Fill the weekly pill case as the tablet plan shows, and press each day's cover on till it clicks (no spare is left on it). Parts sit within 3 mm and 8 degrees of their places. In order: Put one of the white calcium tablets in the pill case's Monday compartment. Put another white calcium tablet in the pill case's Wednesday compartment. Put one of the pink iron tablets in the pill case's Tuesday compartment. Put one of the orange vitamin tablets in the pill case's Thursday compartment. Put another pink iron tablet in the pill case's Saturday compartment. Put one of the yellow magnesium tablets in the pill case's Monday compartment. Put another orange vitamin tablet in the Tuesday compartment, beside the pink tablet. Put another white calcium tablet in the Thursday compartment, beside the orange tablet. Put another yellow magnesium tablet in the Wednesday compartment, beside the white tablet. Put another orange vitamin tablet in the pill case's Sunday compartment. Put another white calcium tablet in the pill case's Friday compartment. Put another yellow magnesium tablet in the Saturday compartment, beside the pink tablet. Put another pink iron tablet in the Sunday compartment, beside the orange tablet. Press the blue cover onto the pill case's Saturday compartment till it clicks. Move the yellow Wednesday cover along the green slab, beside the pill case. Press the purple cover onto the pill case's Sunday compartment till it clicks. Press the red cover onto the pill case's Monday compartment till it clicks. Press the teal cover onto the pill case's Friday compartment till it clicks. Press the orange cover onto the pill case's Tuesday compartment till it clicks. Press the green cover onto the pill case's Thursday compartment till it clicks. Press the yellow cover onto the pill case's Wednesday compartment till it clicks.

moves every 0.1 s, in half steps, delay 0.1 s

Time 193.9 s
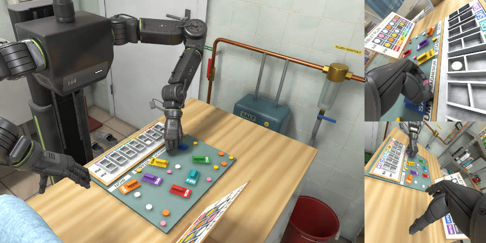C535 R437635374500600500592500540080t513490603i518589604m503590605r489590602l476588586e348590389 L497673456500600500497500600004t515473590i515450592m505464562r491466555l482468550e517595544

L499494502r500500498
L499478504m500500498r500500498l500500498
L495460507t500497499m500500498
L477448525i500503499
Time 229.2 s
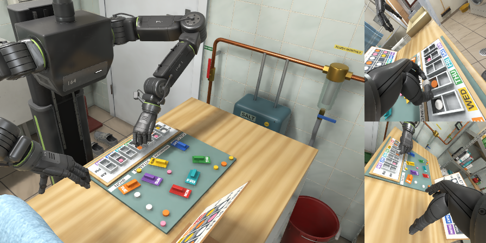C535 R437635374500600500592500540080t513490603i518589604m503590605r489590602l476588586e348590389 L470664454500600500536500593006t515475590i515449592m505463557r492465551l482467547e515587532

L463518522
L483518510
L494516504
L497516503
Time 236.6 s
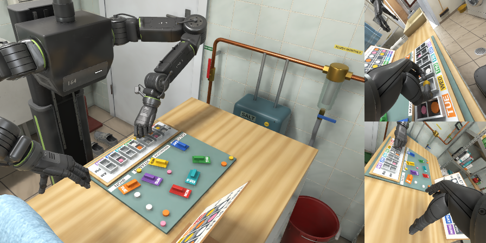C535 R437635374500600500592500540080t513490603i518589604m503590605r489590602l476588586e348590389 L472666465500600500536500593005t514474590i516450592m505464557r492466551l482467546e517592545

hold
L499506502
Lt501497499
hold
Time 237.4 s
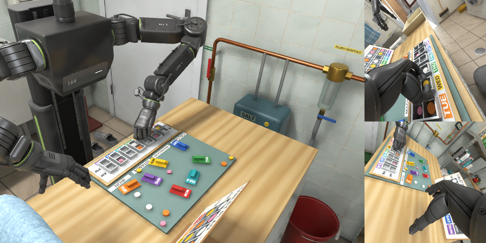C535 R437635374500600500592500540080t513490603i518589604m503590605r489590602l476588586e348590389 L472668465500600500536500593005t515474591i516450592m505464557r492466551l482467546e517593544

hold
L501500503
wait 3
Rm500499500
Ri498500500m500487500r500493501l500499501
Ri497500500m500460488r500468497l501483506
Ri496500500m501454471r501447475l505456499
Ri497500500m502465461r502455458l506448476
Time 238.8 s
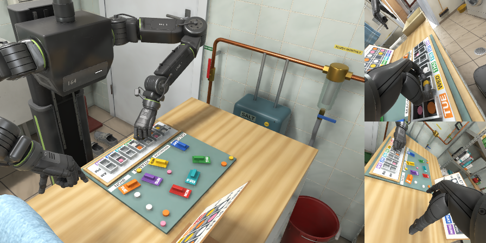C535 R437635374500600500592500540061t513489603i513589604m505537563r491534560l482533554e348590389 L472668465500600500536500593005t515474591i516450592m505464557r492466551l482467546e517593544

R513504505t500505501i500495501r500500496l501500497 Lt500498499i500501499
R537514510t500509500i499490498 Lt500499500i500501500
R569528516t500511495i500488493 L499500502500498500500t500501500i500499500
R597540521t500513489i500489489 Lt500502500i500498500
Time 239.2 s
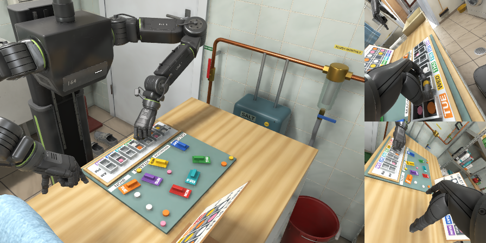C535 R440636375500600500592500540049t513496604i513580605m505537562r491534556l482533550e352589387 L472668465500600500536500593005t515474591i516450592m505464557r492466551l482467546e517593544

R617550525t500512487i500490488 L499486502t500503500i500497500
R627554526500500500500t500512491i500490493e629486478 L499462502t500503500i500496500
R631554528t501511496i501490497e637492485 L499428502t500501500i499496500m500500501r500500501l500500501
R631554528t501509499i501496499e638500494 L499398504m500500503r500500502
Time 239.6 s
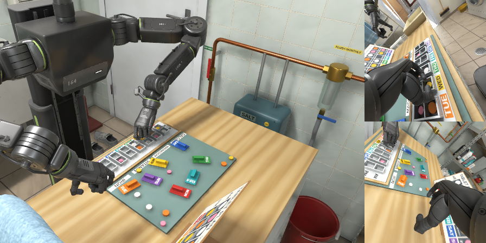C535 R459644378499600501592500540026t513512591i513566592m505537562r491534556l482533550e371587384 L472665465500600500535500594009t515477591i516447592m505464557r492466551l482467546e517590545

R631554528498500499500t500505499i501492498m500500499r500500498l500500499 L509384510t500499500m500500504l500501502
R631554528t499498500i500498500m499500500r500500499l500500499 L525386523500498500500m500500504r500500502l500501502
R628556529t500499500i500498501l500499500 L554412538500494500500l500500501
R622556529t501501500i500500501l500500501 L581444558500490500500r500500502l500500501
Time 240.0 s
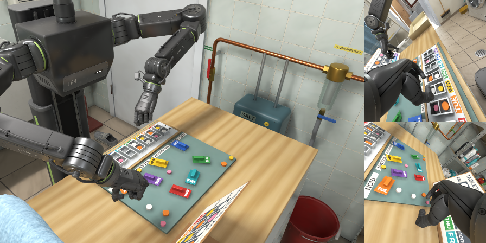C535 R480653382499600501591501540018t513517591i514559591m505537562r491534555l482533549e393590385 L475647467500600500535500594010t515477591i515445592m505464561r492466554l482468549e514578553

R604552524t501503500 L600474569500488500500l500500501e478512616
R576548519t500508498i501491497m501500499r500500499l500501499 L610490576500488500500e473526616
R545538511t500501500i500499500m501500500r501500500l501500500 L614498577500488500500e470532604
R521524506 L614500577500488500500
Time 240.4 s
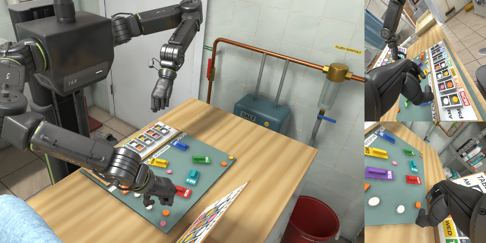C535 R496662385499600500591501540011t514522590i515555591m505537562r491534555l482533550e408596389 L491642477500600500528500596009t515476591i515445592m505464562r492466555l482467550e510581572

Ri499504501r500500501 L614500577500486500500
Rt500499500 L614500577503486499500
Ri500501500 L616500578503486499500
L616500578503486499500
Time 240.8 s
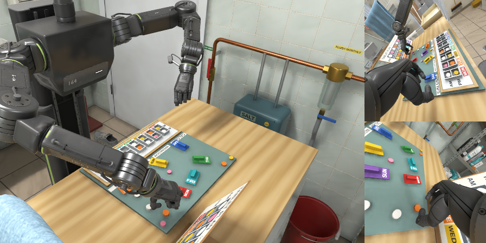C535 R498664386499600500592501540015t514520590i514559592m506537562r492534556l483533550e409597390 L509642489500600499521501598009t515476591i515445592m505464562r492466555l482467550e504587585

L614502577503488499500
R497498501 L607502572501488498500
L593502565501490498500
L573500550501490498500e496502505
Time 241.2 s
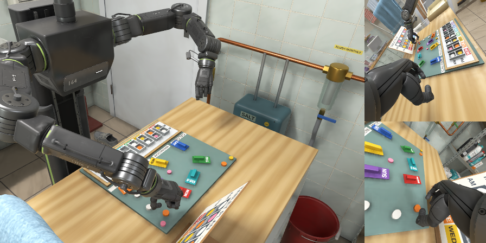C535 R498664386499600500592501540015t514520590i514559592m506537562r492534556l483533550e409597390 L527642501499600499515501599009t515476591i515445592m505464562r492466555l482467550e501591591

L549500534e501498498
L527500519e501494498
hold
hold
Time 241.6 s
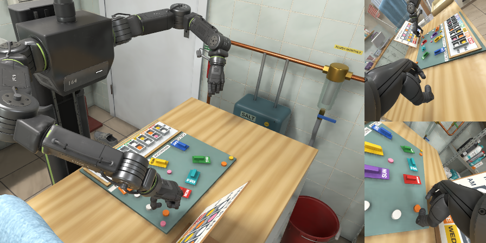C535 R498664386499600500592501540015t514520590i514559592m506537562r492534556l483533550e409597390 L536643507500600499511501599009t515476591i515445592m505464562r492466555l482467550e500591592

hold
hold
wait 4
R496498499 L494496498
hold
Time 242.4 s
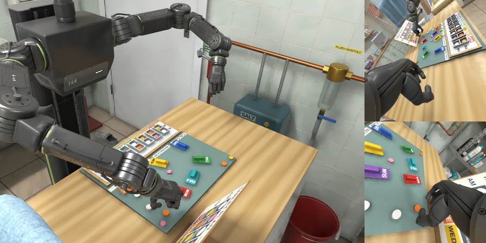C535 R498664386499600500592501540015t514520590i514559592m506537562r492534556l483533550e409597390 L536643507500600500511500599009t515476591i515445592m505464562r492466555l482467550e500590592

hold
hold
hold
R499508497
R501518496
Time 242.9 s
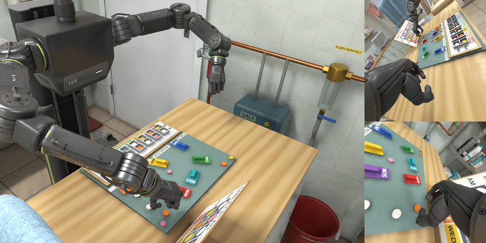C535 R498664385499600500592501540015t514520590i514559592m506537562r492534556l483533550e409598390 L536642507500600500511500599009t515476591i515445592m505464562r492466555l482467550e501590592

R501536498
R500552500e515532510
R500550500e515532510
R498540499e512524509
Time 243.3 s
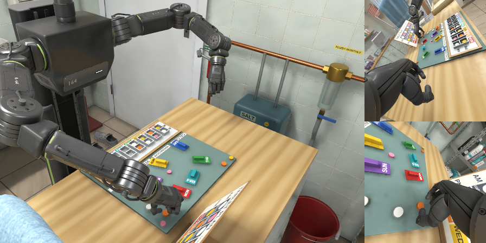C535 R499671385499600500592501540015t514520590i514559592m506537562r492534556l483533550e411602391 L536642507500600500511500599009t515476591i515445592m505464562r492466555l482467550e501590592

Re509514506
hold
hold
hold
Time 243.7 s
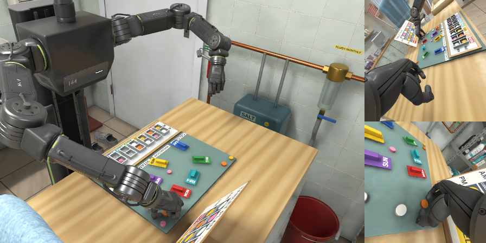C535 R499673385500600500592500540015t514520590i514559591m506537562r492534556l483533550e412603391 L536642507500600500511500599009t515476591i515445592m505464562r492466555l482467550e500591592

hold
hold
R496504500
hold
Ri500501502
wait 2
R495498502t500505500i500496501
R495492502
R495492502i501495500
R495492502t501502500i501495500
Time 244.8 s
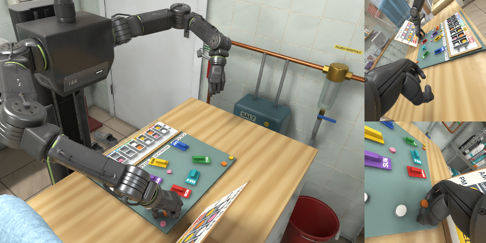C535 R499673385500600500592500540009t514524590i514555592m506537562r492534556l483533550e412603391 L536642507500600500511500599009t515476591i515445592m505464562r492466555l482467550e501591592

hold
Rt500498500i500499500
Rt500500499i500498499m500500499r500500498l500500498
Rm500500497
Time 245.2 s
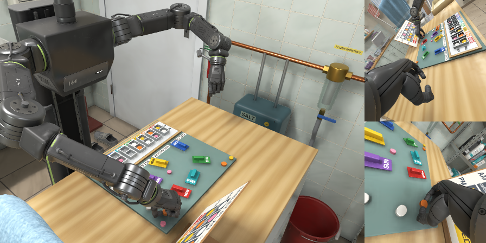C535 R499672385499600500592501540009t514523591i515553592m506537562r492534555l483533550e411602391 L536642507500600500511500599009t515476591i515445592m505464562r492466555l482467550e500591592

Rt500502499i500497499r500500497l500500498
Rm500500497l500500498
Rt500502500r500501498
R497494501i500497499l500501499
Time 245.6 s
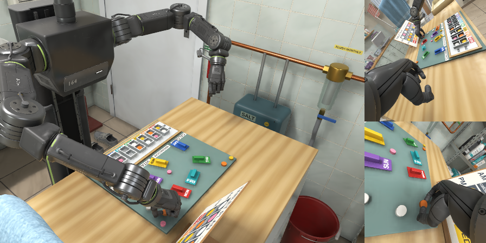C535 R499672385499600500592501540007t515524590i515551591m506537558r492534552l482533547e411602391 L536642507500600500511500599009t515476591i515445592m505464562r492466555l482467550e501591592

R495472502t500502499m500500499r500501499l500501499
R487450510
R459444533r500500499e455446478 Le504498495
R427454559t500502499e429434472
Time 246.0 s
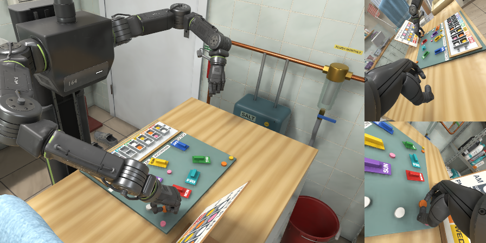C535 R497666387500600500592501540007t515525590i515551592m506537558r492535551l482534546e408598389 L536642507500600500511500599009t515476591i515445592m505464562r492466555l482467550e501591592

R402470580e414432473
R389486592e408446477
R386494597e407468480
R386498599e408494483
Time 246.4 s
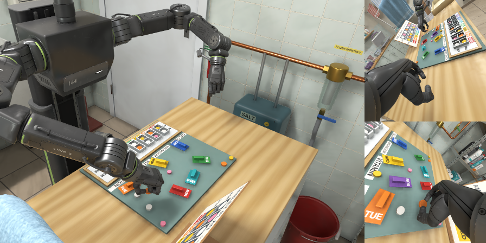C535 R481663400500600499592500540007t515525590i515551592m506537557r492534551l482534546e393587385 L536642507500600500511500599009t515476591i515445592m505464562r492466555l482467550e500591592

R388500600e403514485
R388498598e403526490
R392500593e414522494 Le501496496
R399502587e425520499
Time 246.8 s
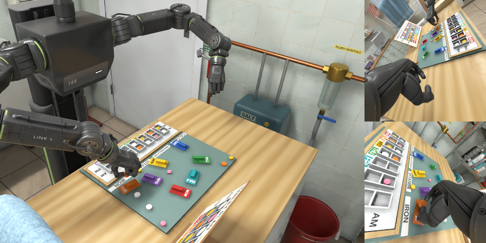C535 R463663416500600499592500540007t515525590i515551592m506537557r492534551l482534546e378590383 L536642507500600500511500599009t515476591i515445592m505464562r492466555l482467550e501591592

R418508571e446516500
R441514552e463518501
R465514529e485508500
R483508515e494506500
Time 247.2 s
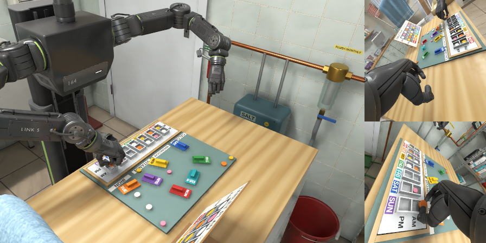C535 R452665425500600500592500540007t515525590i515551592m506537557r492534551l482534546e370593383 L536642507500600500511500599009t515476591i515445592m505464562r492466555l482467550e501590591

hold
hold
R497500501
hold
hold
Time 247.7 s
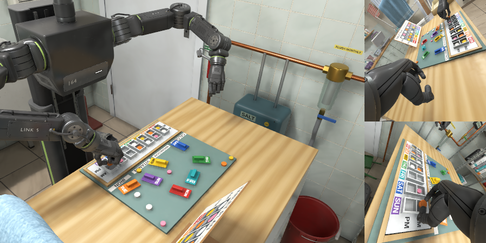C535 R452665426500600500592500540007t515525590i515551592m506537557r492534551l482534546e370593383 L536642507500600500511500599009t515476591i515445592m505464562r492466555l482467550e501590591

hold
R501502498
R501508496
R501514496
R501516498
R500512500
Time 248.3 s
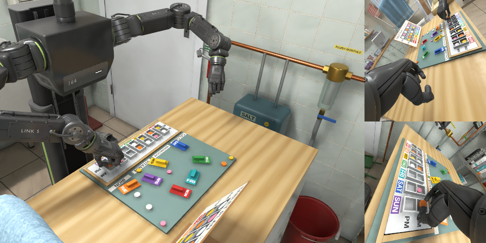C535 R452667425500600500592500540007t515525590i515551592m506537557r492534551l482534546e371594383 L536642507500600500511500599009t515476591i515445592m505464562r492466555l482467550e501590591

hold
R497502501
hold
hold
hold
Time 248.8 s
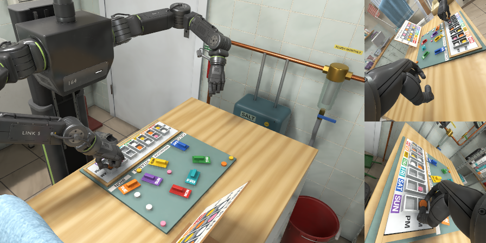C535 R452668425500600500592500540007t515525591i515551591m506537557r492534551l482534546e371594383 L536642507500600500511500599009t515476591i515445592m505464562r492466555l482467550e501590591

hold
Rt500501500i500499500
R497500501500498500500t500499500i500499500
Ri500501500
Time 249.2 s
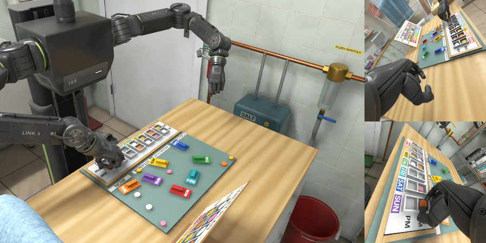C535 R452668425500600500591500540007t515524591i515551591m506537557r492534551l482534546e371594383 L536642507500600500511500599009t515476591i515445592m505464562r492466555l482467550e501590591

R500498500t500498500i500502500
R508484490t500498500i500503500
R521470478
R544468453t500501500i500503500m500500502r500500502l500500501
